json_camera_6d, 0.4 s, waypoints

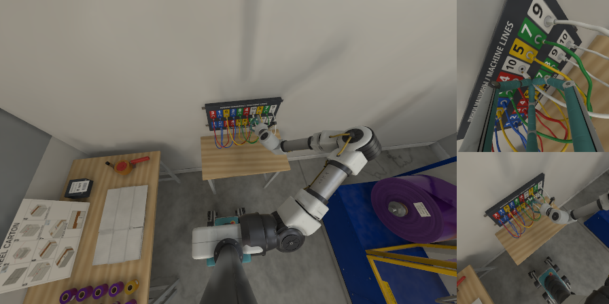R 177 -209 1052, -10 -51 85, 7 85 52, 2, tips 0 -9 199, 7 1 197, -6 0 196. Base. Camera 1136, 0 -45 -90
{"arm": {"position": [0.177, -0.209, 1.052], "rotation": [0.992, -0.112, 0.054, 0.068, 0.851, 0.521], "gripper": 0.002, "thumb": [0.000, -0.009, 0.199], "index": [0.007, 0.001, 0.197], "middle": [-0.006, 0.000, 0.196]}, "base": [0.000, 0.000, 0.000]}

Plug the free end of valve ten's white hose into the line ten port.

{"arm": {"position": [0.181, -0.218, 1.057], "rotation": [0.992, -0.112, 0.054, 0.068, 0.851, 0.520], "gripper": 0.011, "thumb": [0.000, -0.008, 0.199], "index": [-0.012, -0.006, 0.188], "middle": [0.011, -0.006, 0.188]}, "base": [0.000, 0.000, 0.000]}
